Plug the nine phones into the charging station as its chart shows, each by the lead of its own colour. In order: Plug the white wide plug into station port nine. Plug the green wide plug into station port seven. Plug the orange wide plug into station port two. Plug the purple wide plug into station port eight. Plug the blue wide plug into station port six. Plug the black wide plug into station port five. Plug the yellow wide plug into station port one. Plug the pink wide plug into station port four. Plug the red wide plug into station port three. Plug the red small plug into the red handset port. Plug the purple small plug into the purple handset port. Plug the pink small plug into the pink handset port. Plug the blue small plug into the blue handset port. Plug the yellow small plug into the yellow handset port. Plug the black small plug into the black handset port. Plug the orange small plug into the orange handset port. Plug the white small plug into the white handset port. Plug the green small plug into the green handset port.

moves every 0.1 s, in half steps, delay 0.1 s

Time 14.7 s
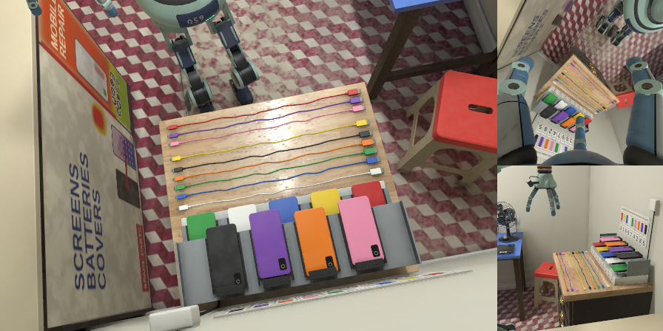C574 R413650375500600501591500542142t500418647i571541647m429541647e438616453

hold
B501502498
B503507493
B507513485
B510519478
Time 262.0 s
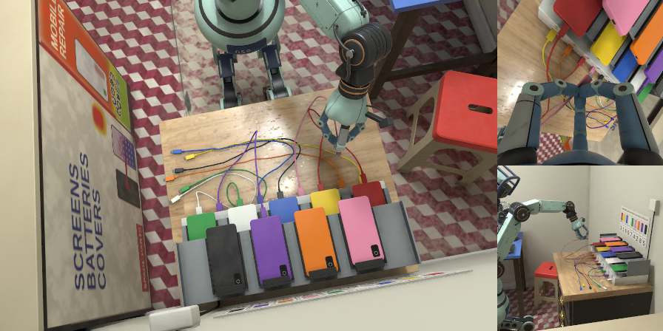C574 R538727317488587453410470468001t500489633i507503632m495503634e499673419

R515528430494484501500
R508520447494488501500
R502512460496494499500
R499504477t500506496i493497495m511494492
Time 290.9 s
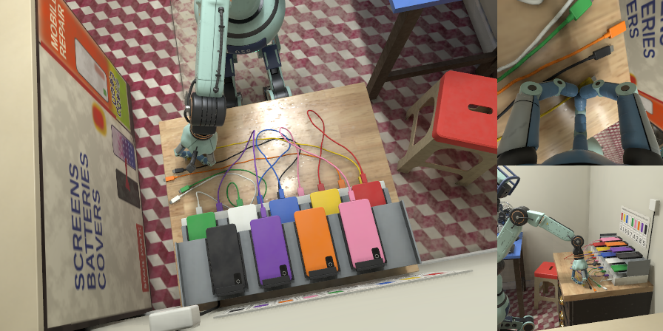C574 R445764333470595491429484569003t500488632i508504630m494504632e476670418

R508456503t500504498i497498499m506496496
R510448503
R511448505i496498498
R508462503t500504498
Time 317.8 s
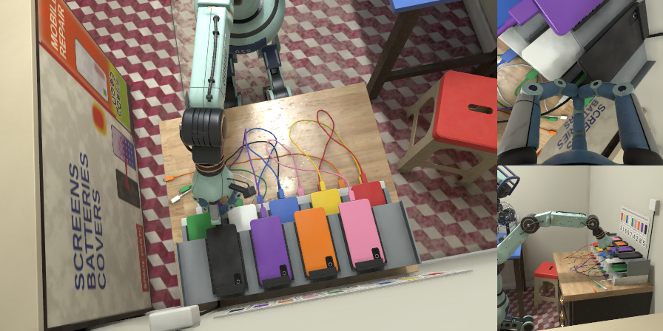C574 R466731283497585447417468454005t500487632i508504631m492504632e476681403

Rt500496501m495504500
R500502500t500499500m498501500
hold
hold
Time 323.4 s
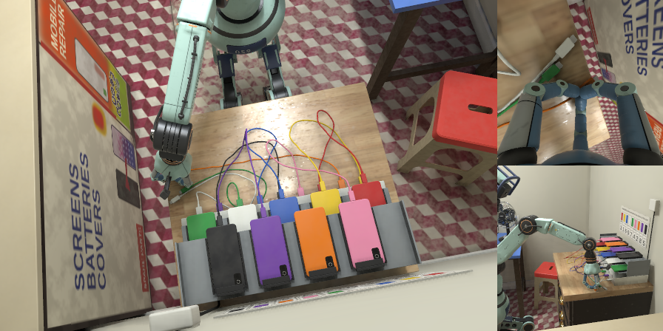C574 R431761317476597491425487564001t500491632i507504629m494505632e469680405

R512446504
R510454503
R504472501
hold
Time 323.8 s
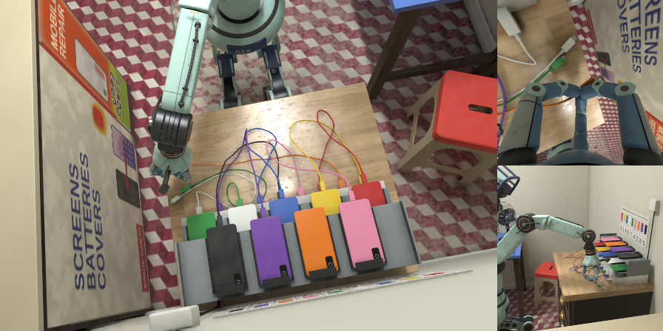C574 R433752318476597491425487564001t500491632i507504629m494505633e470678407

R500500500
hold
hold
R509502529500496500500
R516504560500490500500
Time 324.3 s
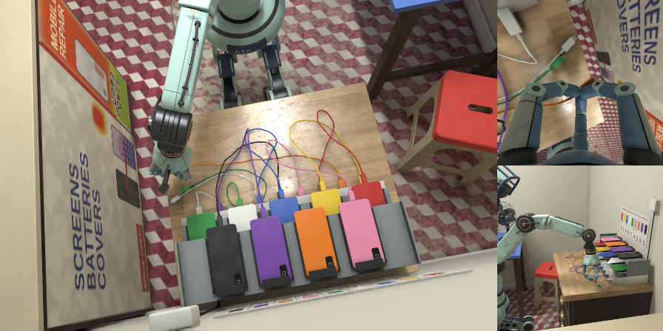C574 R434752320476597491424487563001t500491632i507504629m494505633e470676409

R525504586500486500500
R526506597502484501500t500506497i496498498m507494494
R527508603502482501500t500506496i495498497m508494493
R529508604502482501500t500507496i495497497m509493493
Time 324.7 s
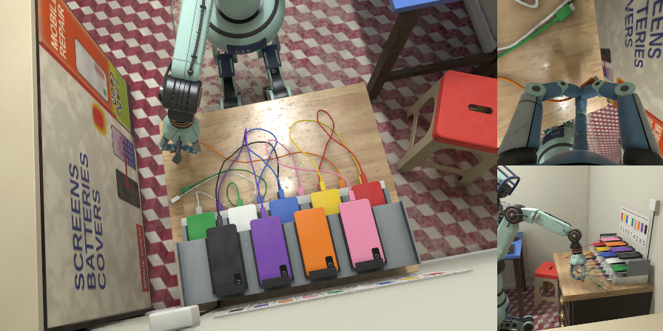C574 R439753338476596488418486555001t500492632i507504630m494505633e474667423

R530506602502482501500
R531506601502482501500
R538506598502482501500i494497496
R548504595502482501500
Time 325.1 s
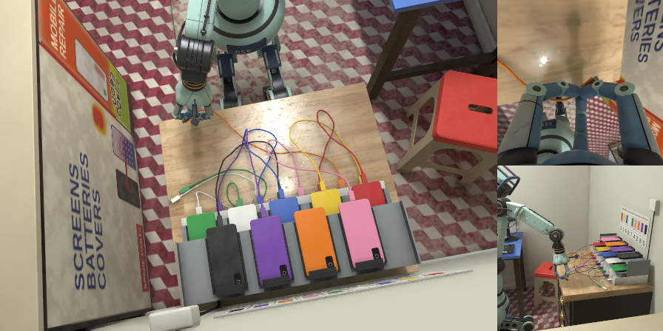C574 R447755363477596484410485541000t500492633i507504630m494505633e481658449

R559500589503482500500
R571498580503484500500
R577496572501484498500
R583494566501482498500
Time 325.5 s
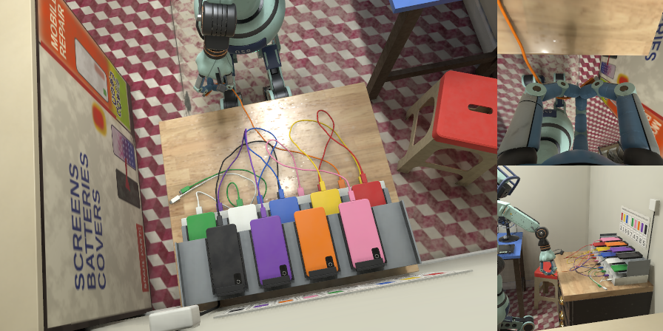C574 R462755381478596481405484529000t500492633i507504630m494505633e482656471

R587494564503482500500
R587490557503482500500
R592480536503480500500
R596468510503478500500
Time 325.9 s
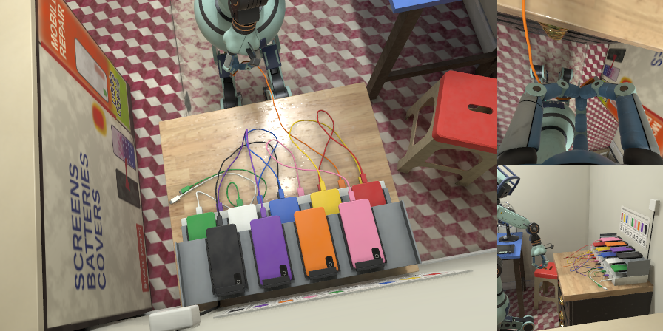C574 R482752393480596478403483514000t500492633i507504630m494505633e469657482

R587456474501478498500
R575448446500480500500
R569446431500482500500
R561450425500482500500
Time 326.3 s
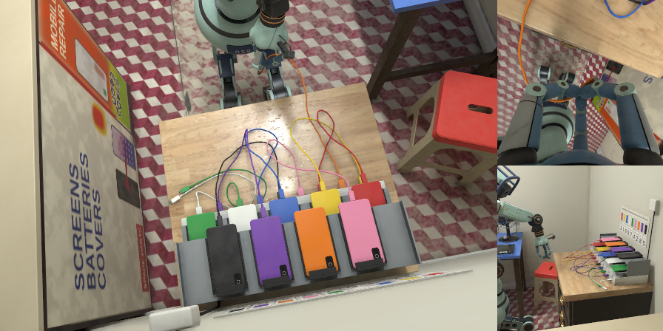C574 R499741383483595475402482499000t500492633i507504630m494505633e466656470

R551456418500482500500
R545460409498480499500
R532470403498480499500
R523478399497482500500
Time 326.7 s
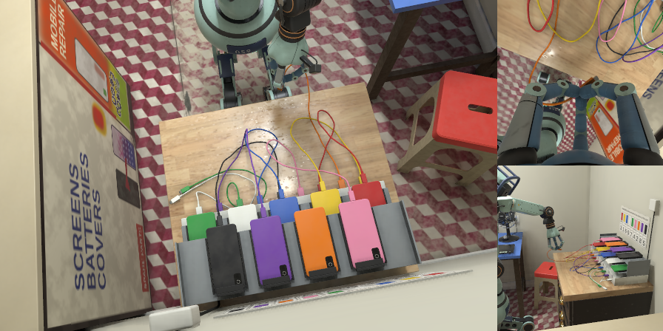C574 R509733364487596474403482484000t500492633i507504630m494505633e475657455

R515486396497482500500
R512488393497482500500
R511490392496482502500
R511490395496482502500
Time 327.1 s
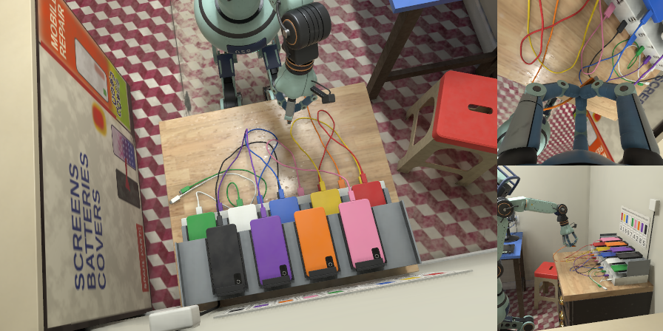C574 R512730340490595472406481472000t500492633i507504630m494505633e484661438

R511490392497482500500
R511490392497482500500
R511494395497482500500
R510498399497482500500
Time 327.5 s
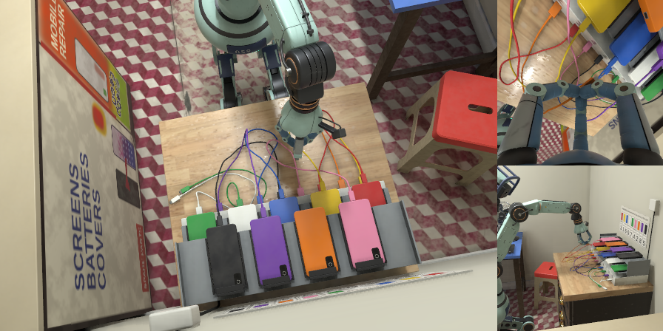C574 R514728317493595470411481459000t500492633i507504630m494505633e491671418

R512508410497482500500
R514520422497484500500
R510520441497490500500
R503514458497494500500
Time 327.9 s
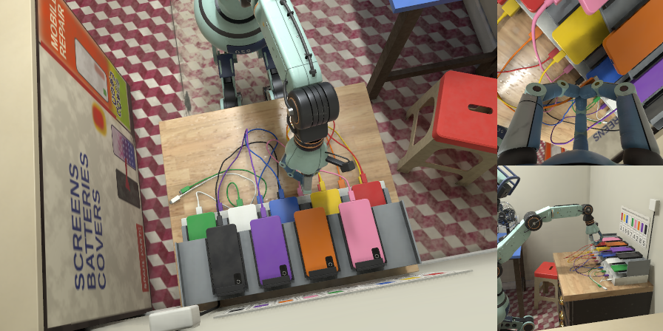C574 R516731301496595469416480450000t500492633i507504630m494505633e494682405

R500506476t500506496i495498498
Rt500505497i497498499m507494495
R500500500497500500500
Rm507494494
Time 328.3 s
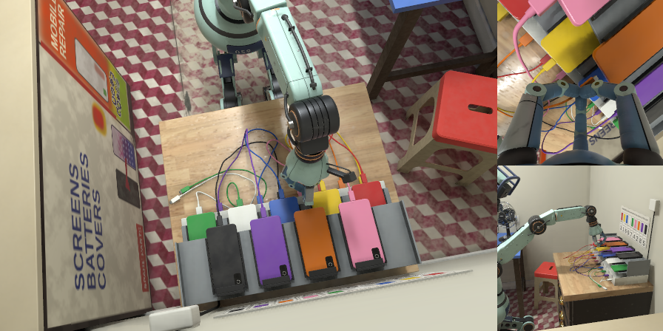C574 R517732297496595468417479448000t500492633i507503631m494505634e495688399

Rt500506496i496498498
hold
hold
R501498496502498494500
R500496493505496489500
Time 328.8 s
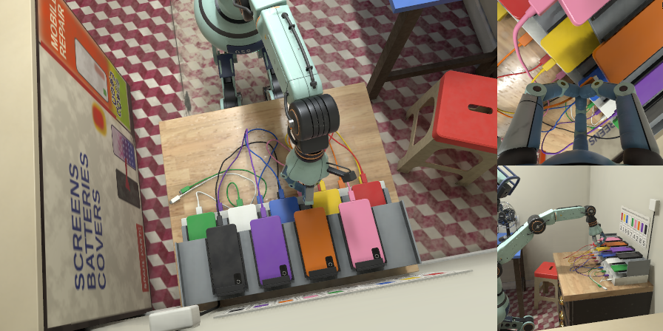C574 R517732297497595468417480448000t500492633i507503631m494505634e495688399

R500498490505496489500
R501498491504496488500
hold
hold
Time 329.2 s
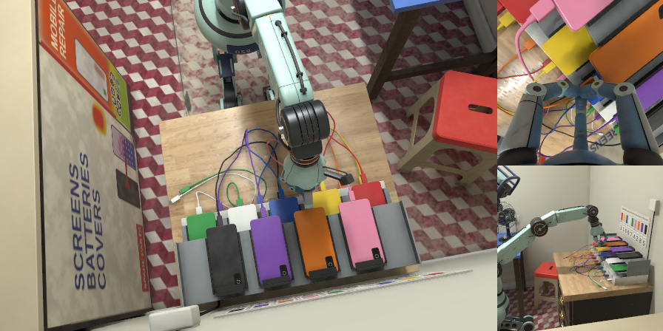C574 R517731295505595471417488446000t500492633i507503631m494505634e494692396

hold
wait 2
R498500499
hold
R501502496
